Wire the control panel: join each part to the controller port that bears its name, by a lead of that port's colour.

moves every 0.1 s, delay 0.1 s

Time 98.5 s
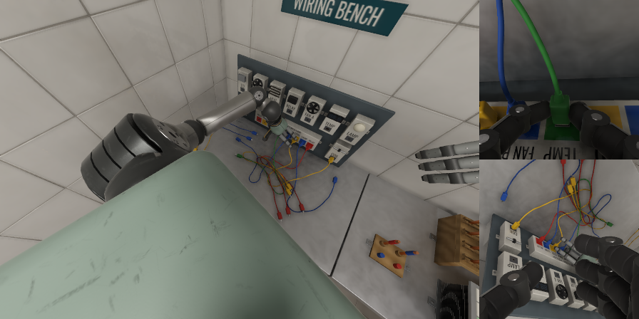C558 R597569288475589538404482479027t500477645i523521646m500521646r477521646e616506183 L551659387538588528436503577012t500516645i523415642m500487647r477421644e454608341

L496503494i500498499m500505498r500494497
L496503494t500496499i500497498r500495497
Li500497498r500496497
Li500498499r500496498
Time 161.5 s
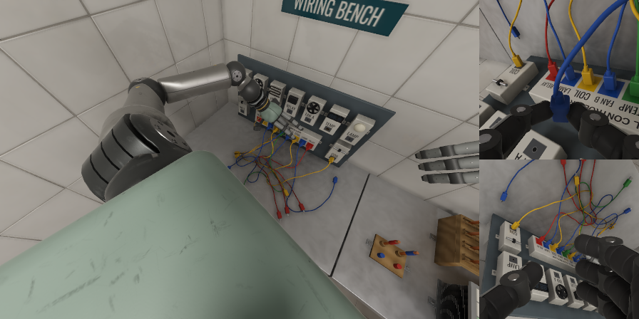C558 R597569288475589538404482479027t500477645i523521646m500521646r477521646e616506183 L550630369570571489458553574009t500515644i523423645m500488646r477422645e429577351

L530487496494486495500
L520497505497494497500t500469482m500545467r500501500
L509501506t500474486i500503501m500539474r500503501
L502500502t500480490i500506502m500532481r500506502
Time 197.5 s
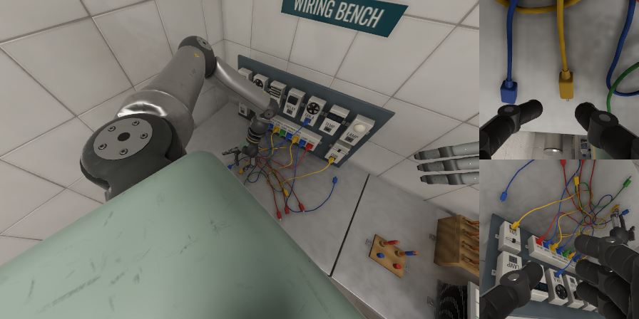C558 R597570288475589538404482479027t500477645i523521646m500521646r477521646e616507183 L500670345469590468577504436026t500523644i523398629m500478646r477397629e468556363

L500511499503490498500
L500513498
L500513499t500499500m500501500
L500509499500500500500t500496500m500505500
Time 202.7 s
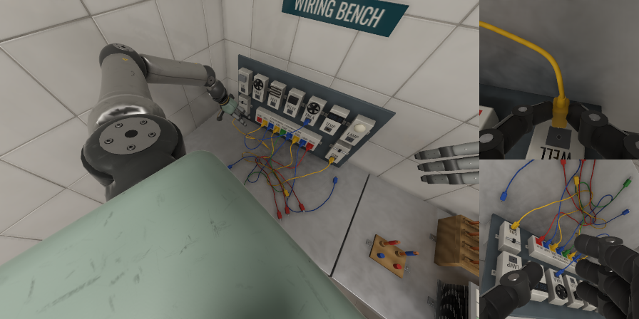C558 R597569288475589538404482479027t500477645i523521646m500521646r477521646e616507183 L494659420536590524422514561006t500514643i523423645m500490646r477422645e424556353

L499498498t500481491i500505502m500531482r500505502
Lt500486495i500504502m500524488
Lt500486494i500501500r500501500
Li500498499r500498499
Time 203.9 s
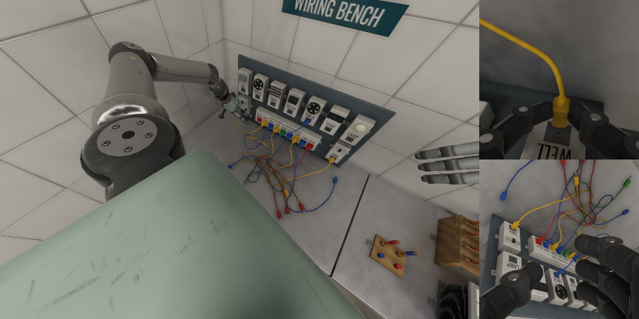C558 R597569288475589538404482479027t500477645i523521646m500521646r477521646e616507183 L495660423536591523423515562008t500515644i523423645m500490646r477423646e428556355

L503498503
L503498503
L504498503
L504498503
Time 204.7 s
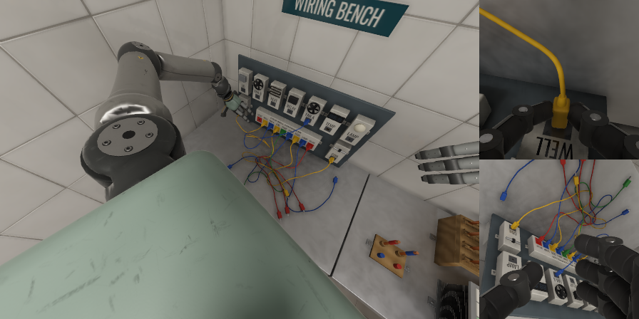C558 R597569288475589538404482479027t500477645i523521646m500521646r477521646e616507184 L498660427536591523423515562007t500515644i523423645m500490646r477423646e433557357

L505500505t500475487m500538475
L506499506t500473485m500542470
L507499507t500470482m500545465
L508500508t500469481m500546462
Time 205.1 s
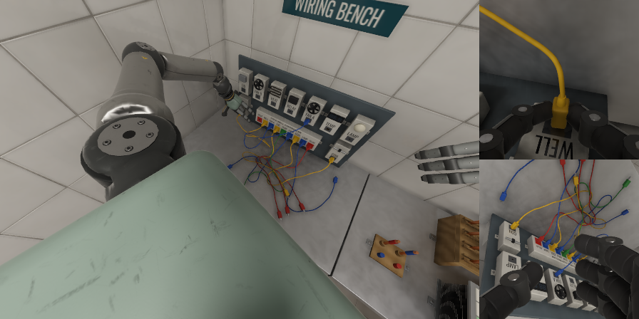C558 R597569289475589538404483479027t500477645i523521646m500521646r477521646e617507184 L499660429536591522423515562006t500514643i523422645m500489646r477422645e435557359

L508500509
L509500510
L509501509
L510501510
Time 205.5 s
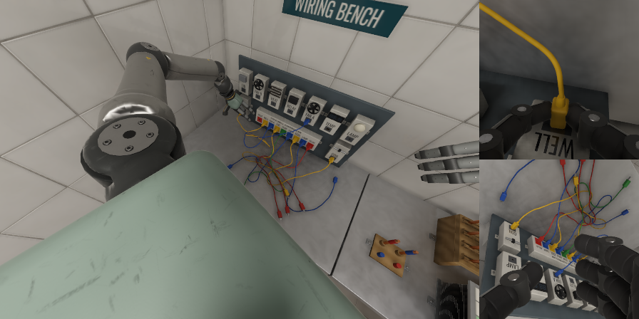C558 R598569289475589538404482479027t500477645i523521646m500521646r477521646e617507185 L500660430535591522423515562006t500513643i523422645m500489646r477422645e437558360

L511501512
L512501514
L501501501500500500500
L502501500501500499500
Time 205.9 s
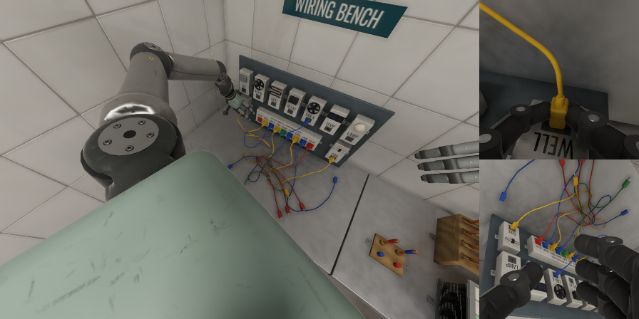C558 R598569289475589538404483478027t500477645i523521646m500521646r477521646e617507186 L500660431535591521423515562006t500513642i523422645m500489645r477422645e439558361

hold
hold
hold
hold
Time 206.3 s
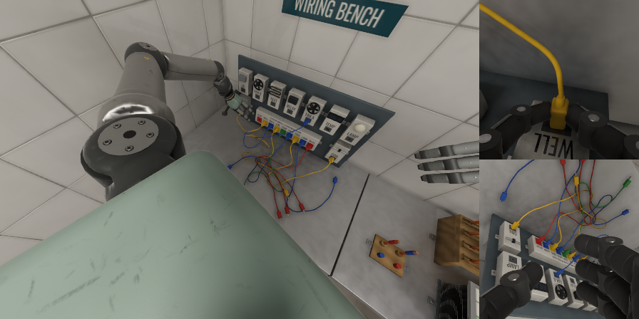C558 R597569289475589538404482479027t500477645i523521646m500521646r477521646e617507184 L499660429535591522423515562006t500513642i523422645m500489645r477422645e436558359

L505500501501500499500t500477488m500538475
L504499500t500492497m500515494
L503499500t500501500m500500501
L502499499
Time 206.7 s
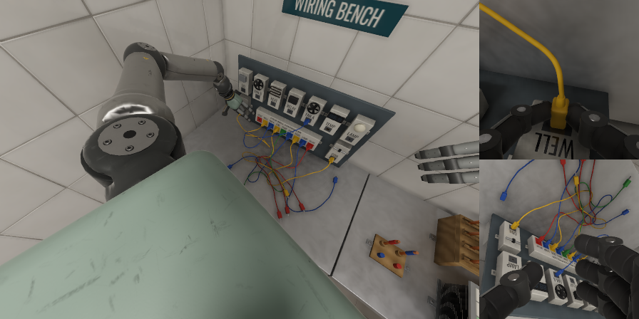C558 R597569289475589538404482479027t500477645i523521646m500521646r477521646e617507184 L499660429536591522423515562008t500514643i523422645m500488646r477422645e435558358

L502498499m500500499
L500496498m500501499
L497491495t500501500m500500499
L493485491t500505500i500497499m500495499r500497498
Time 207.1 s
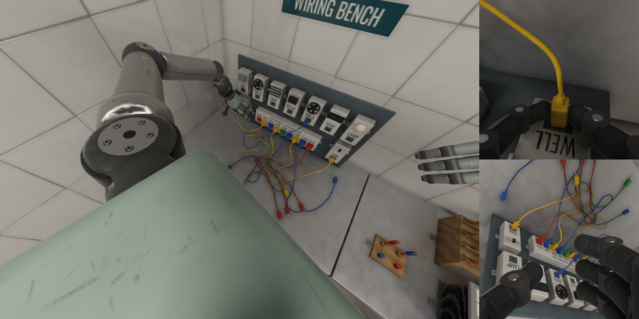C558 R597569288475589538404482479027t500477645i523521646m500521646r477521646e616507183 L499659428536590522423516562011t500516643i523422645m500486646r477422645e433557357

L485479480500501500500t500508501i500487492m500491500r500487493
L481476469500504500500t500508501i500486492m500492500r500483490
L493477456501514500500t500505502i500486492m500495501r500482488
L510480446502524500500t500502501i500486490r500489492
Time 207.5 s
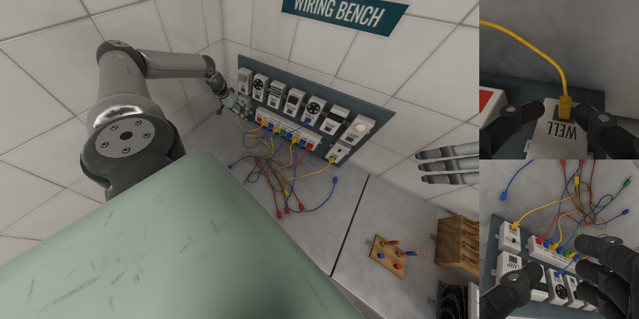C558 R597569288475589538404482479027t500477645i523521646m500521646r477521646e616507183 L493651418537590521426515566025t500522644i523411639m500479646r477409639e423554352

L521487441502529500500i500489492r500491493
L525494440502531500500r500494495
L525499440502532500500
L524500439502532499500i500499499
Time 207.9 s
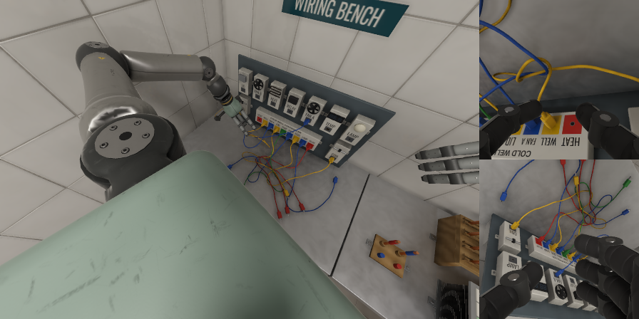C558 R597569288475589538404482479027t500477645i523521646m500521646r477521646e616507183 L504646390544590504467512594027t500523645i523399631m500478647r477399630e414553347

L523499439501532498500i500498498r500498498
L524499438501532498500
L525499438501532498500
L525499439501532498500i500497497
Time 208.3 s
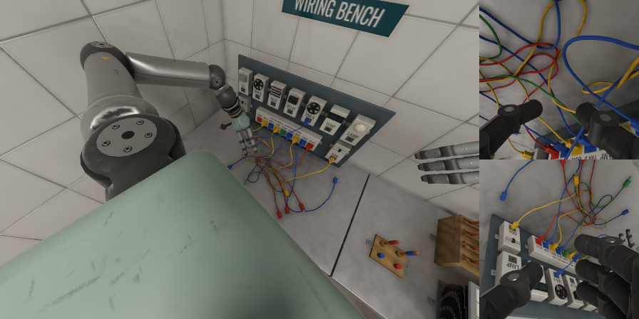C558 R597569288475589538404482479027t500477645i523521646m500521646r477521646e616507183 L513646366544589487509510599027t500523645i523399631m500478647r477400631e416554348

L525499439501532498500e527499517
L525500439501532498500r500497497e534498518
L525499439500532498500e541499519
L524500438500532498500
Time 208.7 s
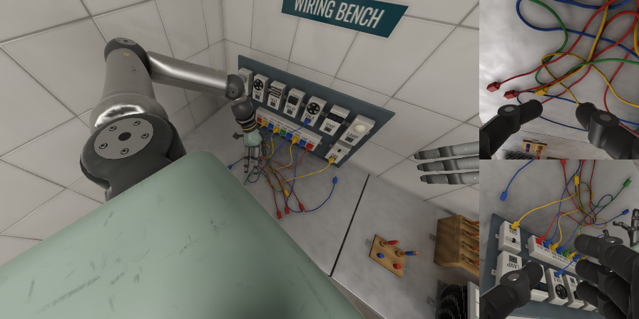C558 R597569288475589538404482479027t500477645i523521646m500521646r477521646e616507183 L525646337534588466560507580027t500523645i523399631m500478647r477400631e431554357

L525501437500532498500
L525506439499531498500
L524516441499530498500e568510510
L522526445499528498500e571513504
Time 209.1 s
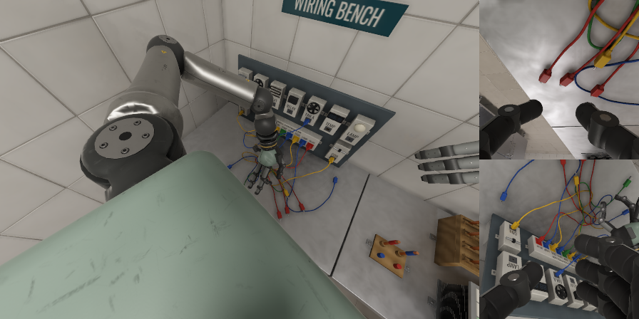C558 R597569288475589538404482479027t500477645i523521646m500521646r477521646e616506183 L534648314519587454587506548027t500523645i523399631m500478647r477400631e449555362

L517532456499522498500
L513535467500517498500
L507529479500511499500
L504520487500506499500
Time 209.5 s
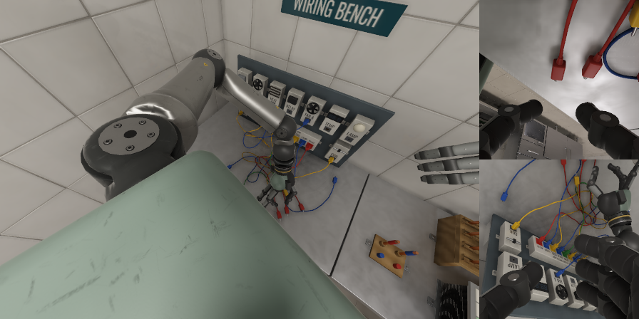C558 R597570288475589538404482479027t500477645i523521646m500521646r477521646e615507183 L541664296505586449598504517027t500523645i523399631m500478647r477400631e478565361

L501511494500502499500
hold
hold
L499499500500500500500
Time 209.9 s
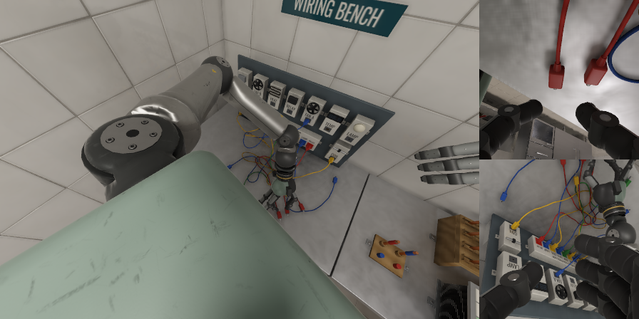C558 R597569288475589538404482479027t500477645i523521646m500521646r477521646e616507183 L542667294505586449599503515027t500523645i523399631m500478647r477400631e481567361

hold
L499500499t500499500i500498498m500502500r500498498
L498505497t500498500m500504499
L496512495501501500500t500491497i500501500m500515495r500500499
L496517495t500498500i500498498m500501500r500497497
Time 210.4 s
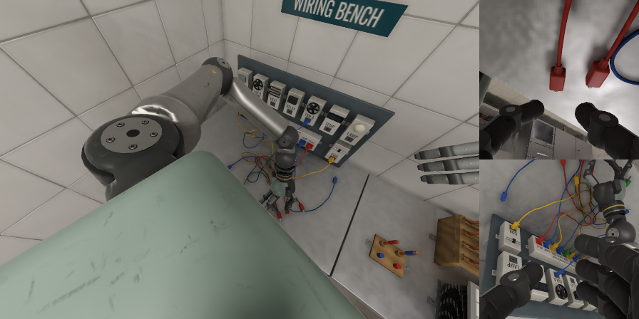C558 R597569288475589538404482479027t500477645i523521646m500521646r477521646e616507183 L541670293504586449599504514021t500522644i523400632m500483646r477401632e481568360

L497519495501500500500t500495499i500498498m500508498r500498498
L498518496t500502502m500493503r500496496
L499513499t500501501i500496496m500498501r500496496
L499507500t500498501m500501502
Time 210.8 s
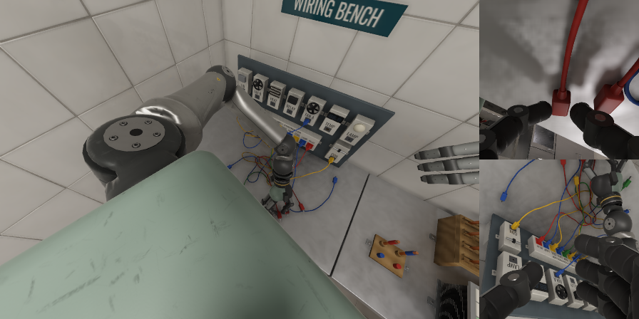C558 R597569288475589538404482479027t500477645i523521646m500521646r477521646e616507183 L540677292504587450599504514018t500520644i523402633m500484646r477402633e483573359

L499503499t500496501r500495496
hold
L498503499t500496501
L497503499t500488495i500497497m500520491r500499499
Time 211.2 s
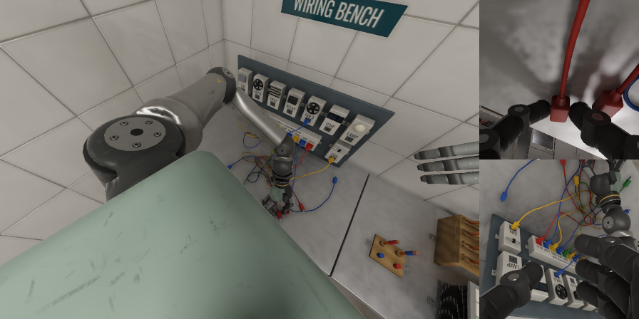C558 R597569288475589538404482479027t500477645i523521646m500521646r477521646e616507183 L541678292505587450599503514014t500517645i523402633m500485647r477400631e483573359

L497502499t500477487i500499500m500538476r500503502
Lt500467479i500503502m500548461r500506505
L497500499i500505504m500547463r500507505
L497497499i500506505m500547462r500505504
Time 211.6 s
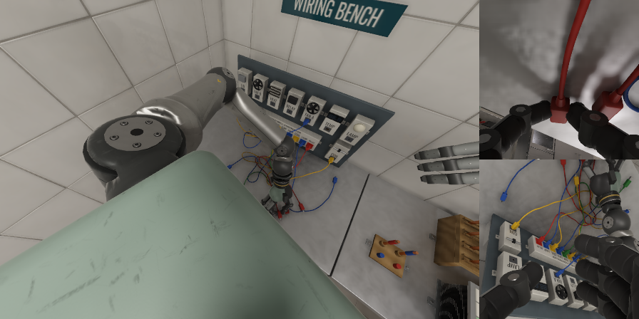C558 R597570288475589538404482479027t500477645i523521646m500521646r477521646e616507184 L541678292505587450599503514008t500514643i523404635m500488646r477405636e483573359

L498494499t500471483i500507505m500545466r500504503
L500490500t500476488i500507504m500540474r500503502e502491502
L500486500t500481491i500507504m500533481r500504502
L499483499t500487494i500507504m500526487r500503502
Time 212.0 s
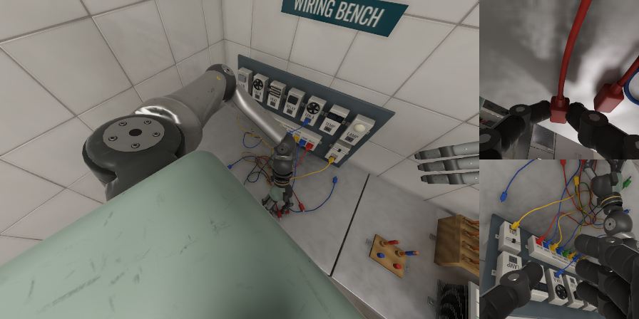C558 R597569288475589538404482479027t500477645i523521646m500521646r477521646e616506183 L540674292504587450599503514009t500514644i523413641m500488646r477412641e483570359

L499483499t500486494i500507504
L499489499r500502501
Li500503501r500499499
hold
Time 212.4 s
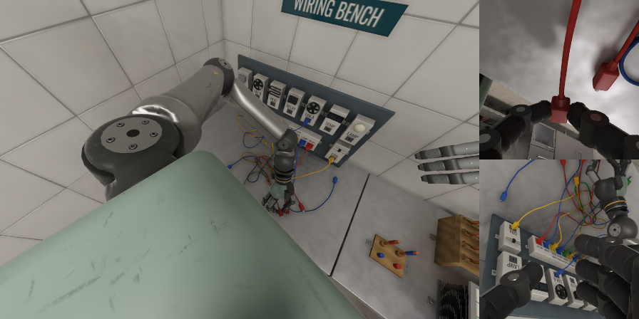C558 R597569288475589538404482479027t500477645i523521646m500521646r477521646e616507183 L540669292504587450599504514010t500515644i523419644m500488646r477415642e482567360

Li500501500r500501500
L500498499i500502501
L499491502500496500500r500504502
L497481506499489501500i500502501r500504502
